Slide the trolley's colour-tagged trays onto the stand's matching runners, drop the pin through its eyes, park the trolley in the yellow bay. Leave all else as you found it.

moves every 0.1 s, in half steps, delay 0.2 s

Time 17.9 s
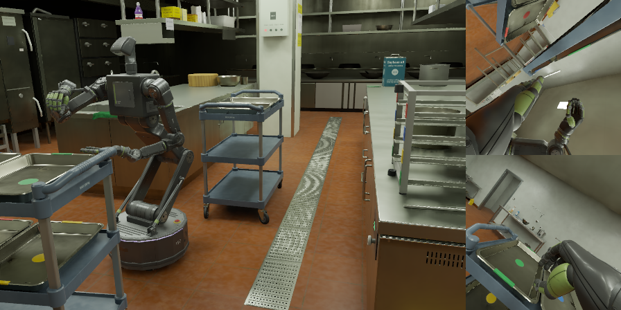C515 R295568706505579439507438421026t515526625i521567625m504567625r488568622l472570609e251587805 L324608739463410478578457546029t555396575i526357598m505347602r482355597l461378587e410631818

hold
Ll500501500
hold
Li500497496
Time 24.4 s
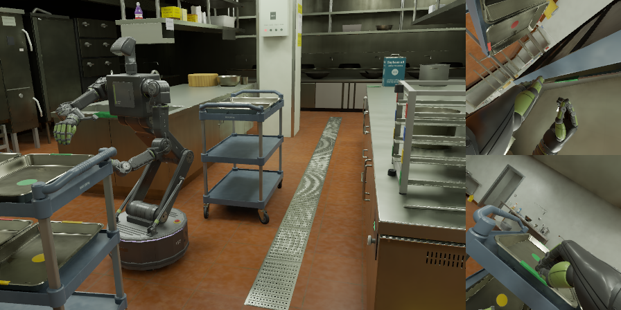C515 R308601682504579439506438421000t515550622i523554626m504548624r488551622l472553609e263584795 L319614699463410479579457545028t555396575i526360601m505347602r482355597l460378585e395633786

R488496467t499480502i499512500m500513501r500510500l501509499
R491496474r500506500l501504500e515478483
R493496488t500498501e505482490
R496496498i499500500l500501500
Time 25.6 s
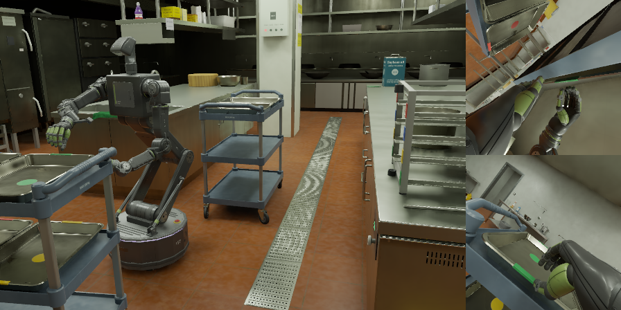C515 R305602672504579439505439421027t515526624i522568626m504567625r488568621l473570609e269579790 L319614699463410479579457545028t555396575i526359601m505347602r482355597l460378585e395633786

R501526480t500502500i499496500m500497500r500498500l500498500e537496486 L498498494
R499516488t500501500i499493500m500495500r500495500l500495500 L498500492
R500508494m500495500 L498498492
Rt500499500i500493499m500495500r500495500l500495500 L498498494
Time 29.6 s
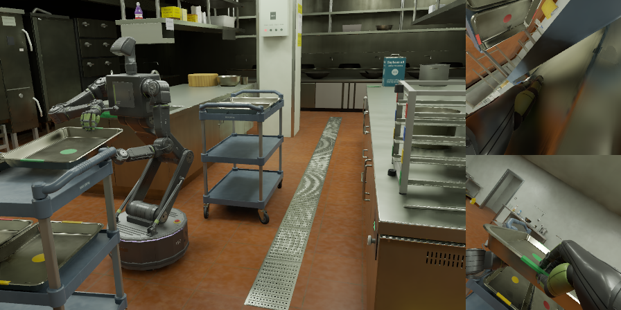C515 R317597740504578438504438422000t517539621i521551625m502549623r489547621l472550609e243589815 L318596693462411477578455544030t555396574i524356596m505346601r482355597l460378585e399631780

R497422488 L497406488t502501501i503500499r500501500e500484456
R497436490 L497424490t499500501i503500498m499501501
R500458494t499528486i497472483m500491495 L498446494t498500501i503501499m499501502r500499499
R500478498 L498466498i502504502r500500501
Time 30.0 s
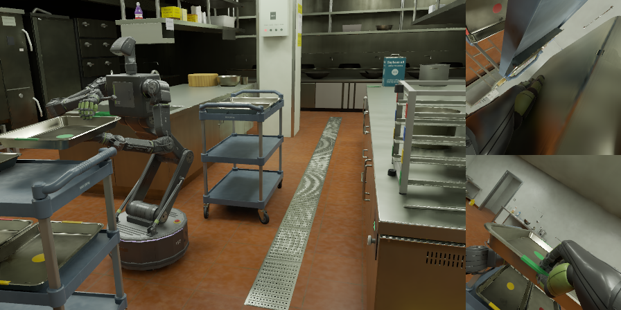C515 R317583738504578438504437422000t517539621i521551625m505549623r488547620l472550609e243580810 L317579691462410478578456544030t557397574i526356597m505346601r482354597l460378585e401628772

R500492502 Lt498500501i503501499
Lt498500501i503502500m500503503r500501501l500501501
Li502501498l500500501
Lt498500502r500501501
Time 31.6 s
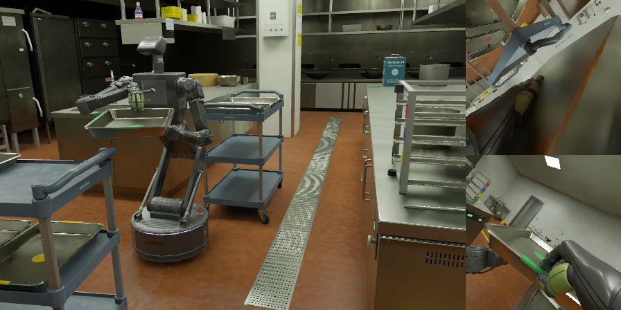C515 R378576752519578441525438426000t516539621i521551625m506549623r487546620l472550609e288576802 L391573707469410469564456563030t556396574i527356596m505346601r483355598l460376584e452626803

Li499502503m500504505r500501501 B512499509
Lm500504504 B517500517
Li499503504m500505505 B522501523
Lr500502503 B526502529
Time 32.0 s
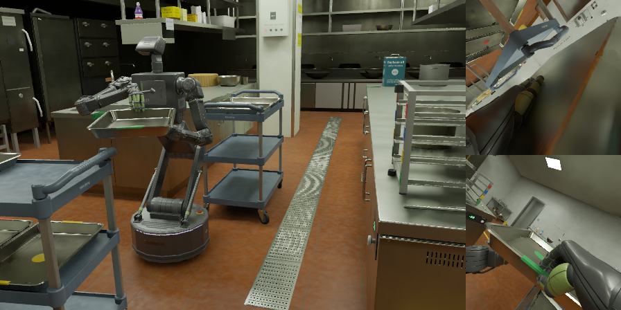C515 R380577749522578441526438426000t516538621i521551625m502549622r489546621l472550609e289576798 L394573705470410468562456565031t555396574i527355595m505345601r483353593l460376584e454626804

Li499504504 B531502534
Lm500505505 B536502538
B542503543
Li500503503m500504505r499501502 B545503547
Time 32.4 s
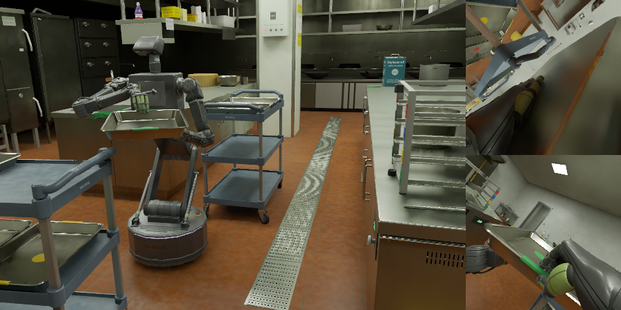C515 R388577739526578443532438429000t516538621i521551625m502549622r489546621l472550609e293576779 L405573696473410466557456570030t555396574i526356596m505346601r483355596l460376584e456626799

Lm500505506 B549503551
B553503556
Lm500505505r500501501 B556504559
B558505561
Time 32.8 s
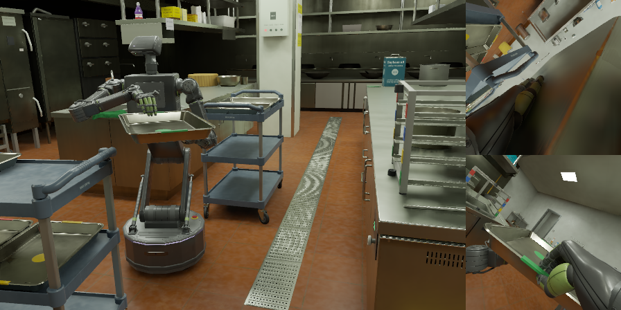C515 R403577719535578448544438435000t516538621i521551625m502549622r489546621l472550609e302576747 L427573679479410462545456578029t556396575i527357597m505347602r482355597l460376584e460626790

B560505563
B562505565
Lm499504504 B563505567
B563505567
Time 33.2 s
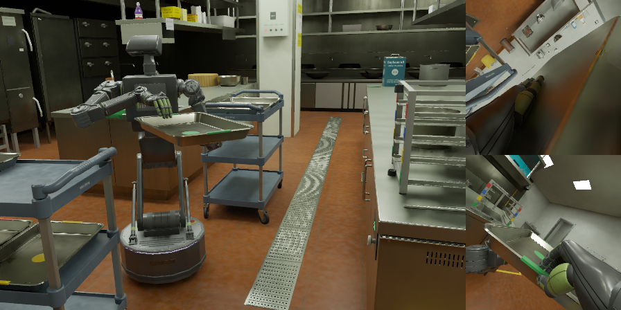C515 R425577698544578456555438445000t516538621i521551625m502549622r489546621l472550609e320576708 L457573664486410458529456585029t556396575i527357597m505347602r482355597l460376584e468626780

Ri497471482m503491494 B563505567
Lm499504505 B563505566
B563505566
B560505564
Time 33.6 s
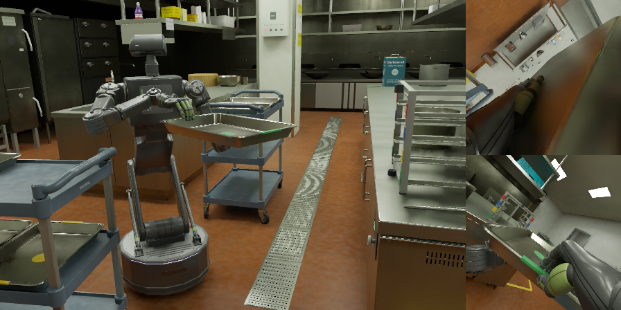C515 R453577682552578466566438457000t516538621i521550625m502548622r489546621l472550609e348576670 L491573655495410457511456589029t556396575i527357597m505347602r482355597l460376584e478626771

Li500502503 B559504562
Lt500501500 B557504560
B554504557
B551504554
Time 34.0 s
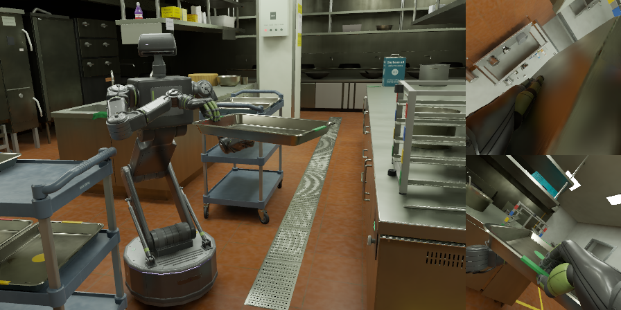C515 R482577672558578477573438471000t516538621i521550625m502549622r489546621l472550609e382576639 L525573653504410457493456590030t556396575i527356597m505347602r482355597l460376584e489626764

Lt503501500 B547503549
Lt505502500i499503503m499504504 B543503545
B539502541
Li499503502 B534501537
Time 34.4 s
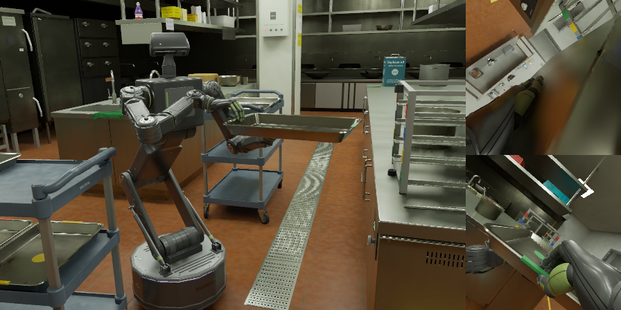C515 R508577668561578487576438483000t516538621i521551625m502549622r489546621l472550609e415576619 L553573656511410458479456587030t555396574i527356597m505347602r482355597l460376584e500626760

L496490500t504502501i499502502 B529501531
B525501526
Rm503490494 Li499503503 B519501520
Li500502502 B513501514
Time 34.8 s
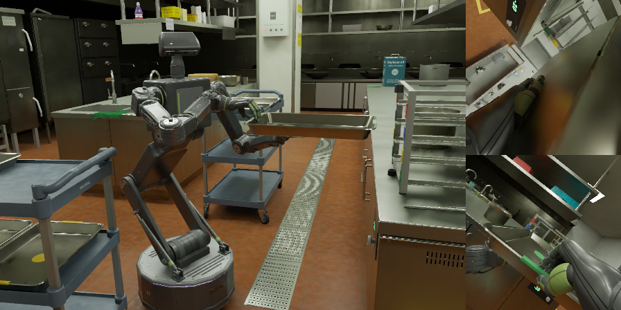C515 R524577668562578493578438491000t516538621i521550625m502549622r489546621l472550609e439576609 L570573661515410459469456585031t558397574i527357596m505347602r482355597l460376584e507626758

Lt498500501 B508500508
Li499503503
Lt498499501
Lt497499501i499503504
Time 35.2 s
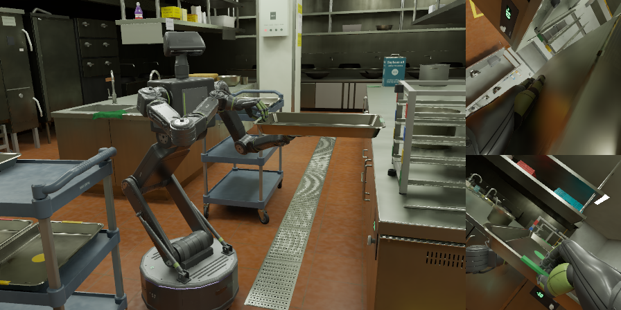C515 R530577669562578495578438494000t516538621i521550625m503548622r489546621l472550609e450576605 L577573663517410460466456583031t558397574i527357596m505347602r482355597l460376584e510626758

L498490500498500498500i500503504
Lt495499501
Li501503503
L496490498
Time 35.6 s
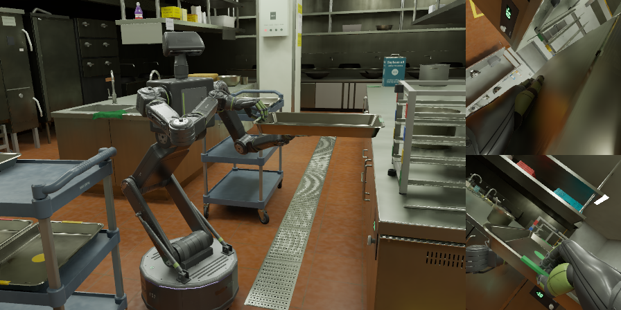C515 R530577669562578495578438494000t516538621i521550625m503548622r489546621l472550609e450576605 L576573663517410460466456583029t556396574i526357597m504347602r482355597l460376584e510626758

Lt497500501m499503504
Ri497470481
Lt497499501
R496500500500500500500 L498500500500500500500m500502503
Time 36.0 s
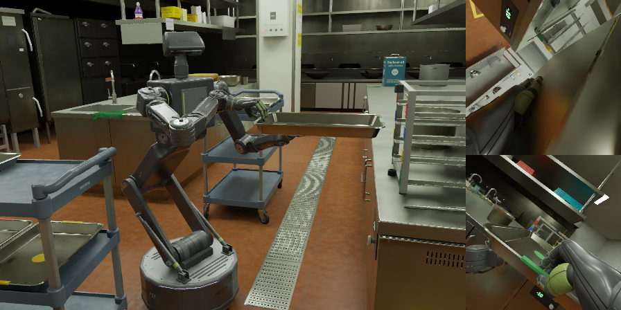C515 R530577669562578495578438494000t516538621i521550625m503548622r489546621l472550609e450576605 L576573663517410460466456583029t552395574i526357597m504346602r482355597l460376584e511626758

R498508500 L498508500t499500501
R498520500 L498516498t501501501m500503503
R498534498 L498524496
R498542496 L500532494t504502500i501503504m500502502
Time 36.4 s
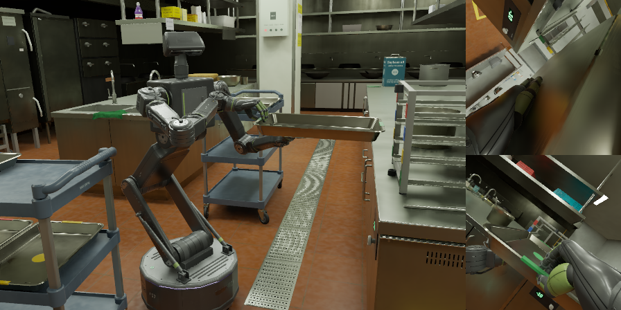C515 R530578669563578495578437494000t516538621i521550625m503548622r489546620l472550609e449577605 L577575663517411459467455583028t551395575i526357596m504346602r482355597l460376584e510626758

R500544496 L500536494m500503502
R500546496e484524501 L500536494498500496500t504502500m500503503
R498544496e484522501 L500536496t502501500m500503503
R498544496e484524505 L500534496i500502503m499504504
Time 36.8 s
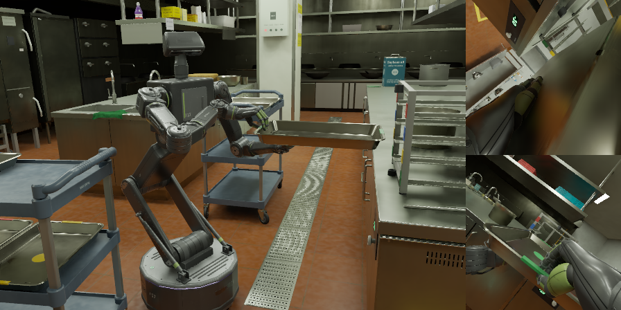C515 R531586668562578495578437494000t516538621i521550625m503548622r489546620l472550609e446583605 L577583662518411459467455583029t553395575i527357597m504347602r482355597l460376584e505629754

R498544498502502500500e484524505 L502536496t502501500m499503503
R500546496 L502536496i499503503
R500546496500500502500m502489493 L502536494498502496500i499505506m499504504
R500544496 L502534494t504501500i499505505
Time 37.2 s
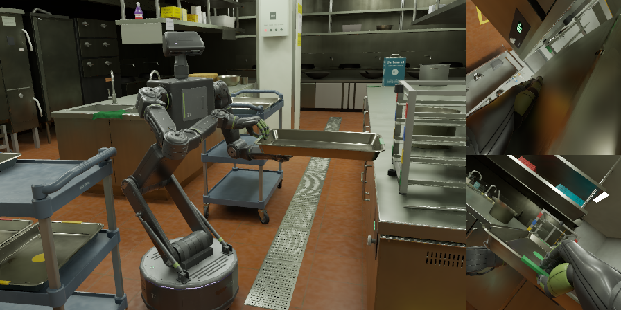C515 R531598667563577495577437493000t516538621i521550625m503548622r489546621l472550609e442589606 L577595661517411458467455583029t553396574i527356597m504347602r482355597l460376584e501630750

R500542496m502490494 L502532494t502501501i499503503m500503504
R504538496m500494497 L506528494t501500501i500502502
R518524493 L518516491i500501500
R528510491m501491495e512494501 L527502489t499500500r500500499
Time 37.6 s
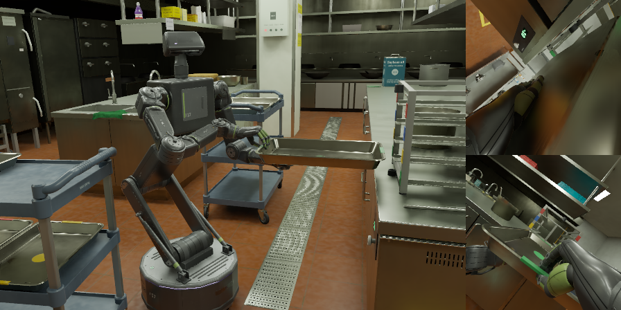C515 R532608666563578495577437493000t516538621i521550625m504548622r489546621l472550609e438594607 L578604660516411458467455583029t556397574i526358599m504348603r482356598l460376584e499630746

R528502493m500493496e516488501 L528494491t498500500i501501500
R520500495e512490501 L520490493i501501499m501501502r500499499
Re506494500 L508488498t498500500i501501499m500501501r500499500
R498498500 Lt501501500i500501499m500501501
